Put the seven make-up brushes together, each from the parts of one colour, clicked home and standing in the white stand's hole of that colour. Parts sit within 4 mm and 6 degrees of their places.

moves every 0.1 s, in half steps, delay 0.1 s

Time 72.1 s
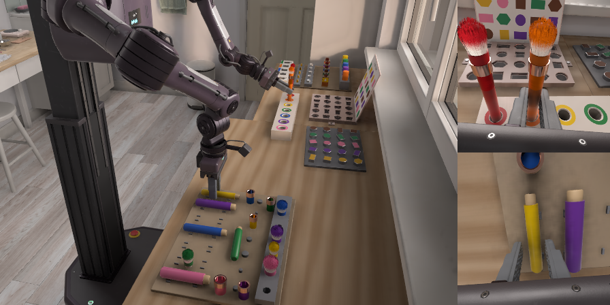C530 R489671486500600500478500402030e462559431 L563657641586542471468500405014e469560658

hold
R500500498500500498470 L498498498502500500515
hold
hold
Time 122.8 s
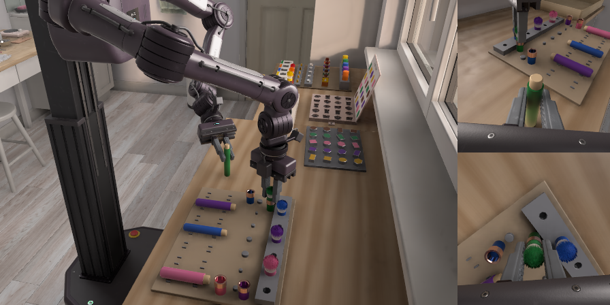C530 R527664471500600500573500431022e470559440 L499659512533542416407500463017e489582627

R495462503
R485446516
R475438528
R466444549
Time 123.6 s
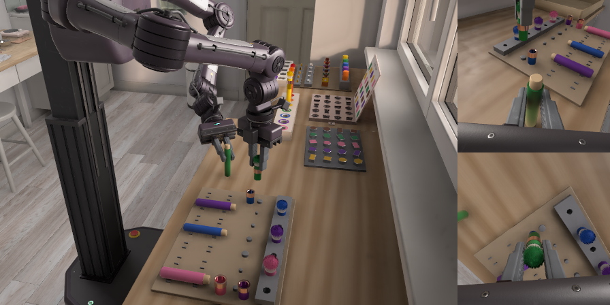C530 R517646485500600500573500431022e468551437 L499659512533542416407500463017e489582628

R446462578e525460529
R446464578e526456535
R449466575e525464539
R457476565e523472538
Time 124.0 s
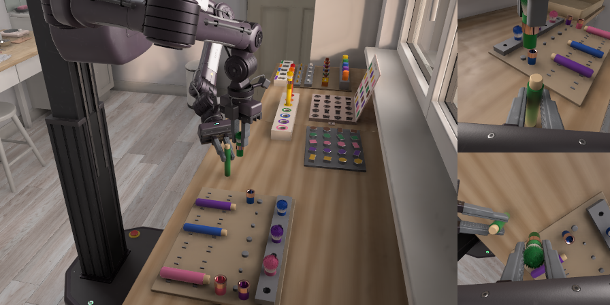C530 R505638503500600500573500431023e473542443 L499658512533542416407500463017e489582628

R464490551e518480533
R476500532e513492524
R489508513
R495506503
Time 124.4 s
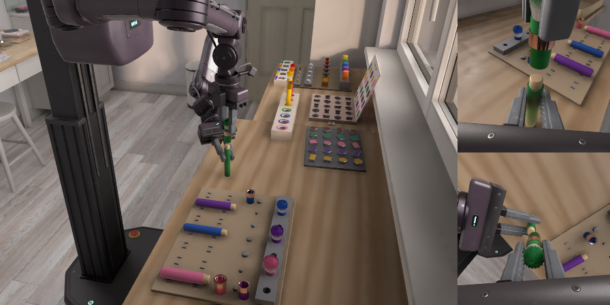C530 R498635514500600499573500431023e477537450 L499658512533542416407500463017e489582628

hold
hold
hold
R500502500
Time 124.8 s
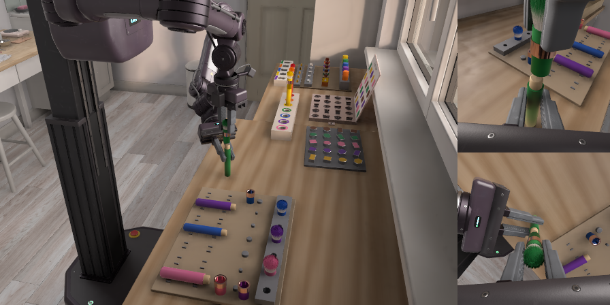C530 R498636514500600500573500431023e478538450 L499659512533542416407500463017e489581627

R500504500
R500506500502500500500
R500510500
R500514500
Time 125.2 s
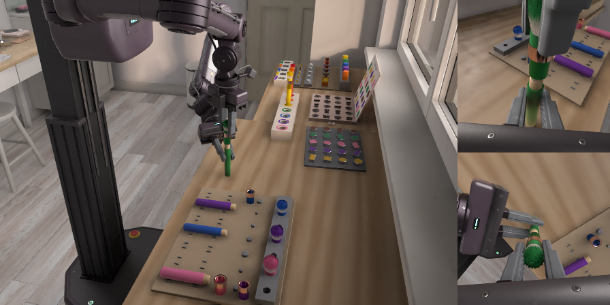C530 R498637515500600501573501431023e478539450 L499659512533542416407500463017e489581627

R498514500
R498512500
R498510498
hold
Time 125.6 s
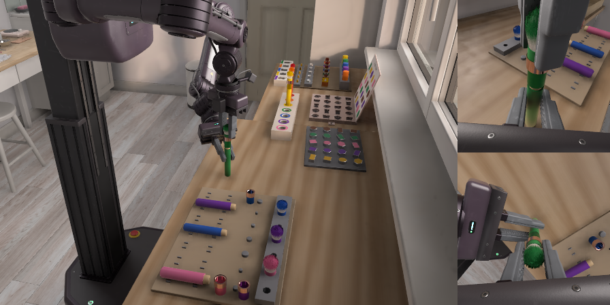C530 R498641515500600501573501431023e478540451 L499659512533542416407500463017e489581627

hold
hold
R498504498
R498512498
R498518498
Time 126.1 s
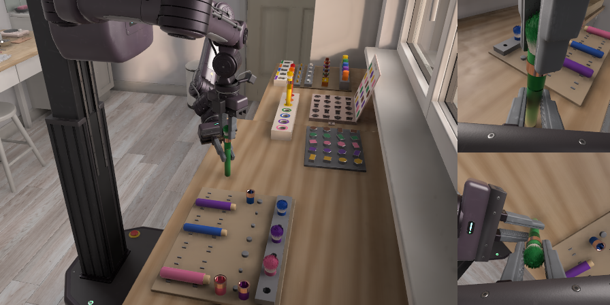C530 R498641515500600501573501431023e478541451 L499659512533542416407500463017e489581627

R497526497
R497530495
R497532495
R497530495
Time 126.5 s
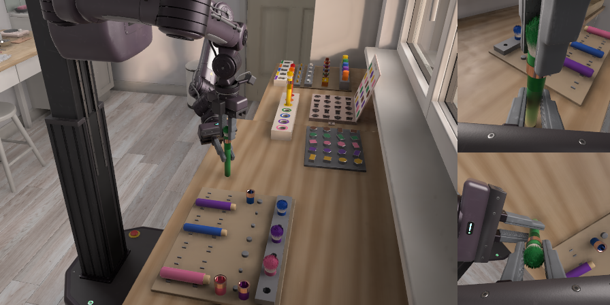C530 R498642515500600501573501431023e478542451 L499659512534542416407500463017e489581627

R497526495
R497516497
R497504497
R498496498
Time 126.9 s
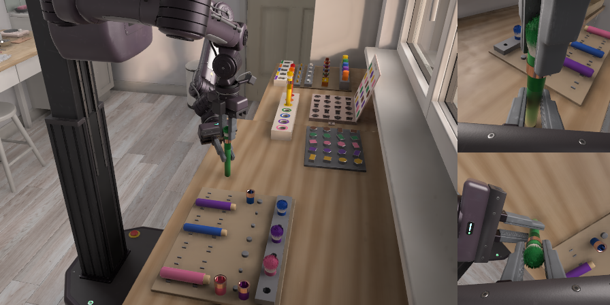C530 R498642515500600501573501431022e478542450 L499659512533542416407499463017e489581627

R498490498
hold
hold
hold
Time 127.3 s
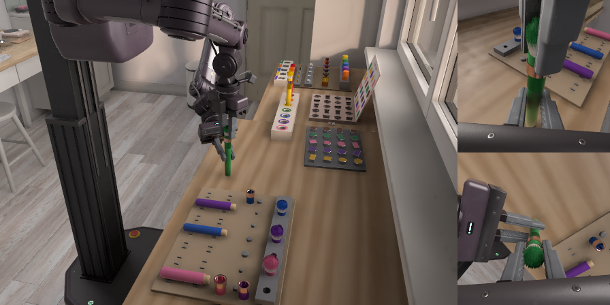C530 R498641515500600501573501431023e478541450 L499658512533542415407500463017e489581627

hold
R500496500500500500515
hold
hold
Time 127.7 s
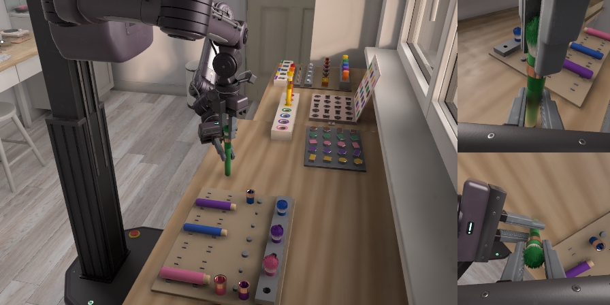C530 R498641515500600501573501431023e478541450 L499658512533542415407499463017e489581627

hold
R496496499
R496484499
R497468497
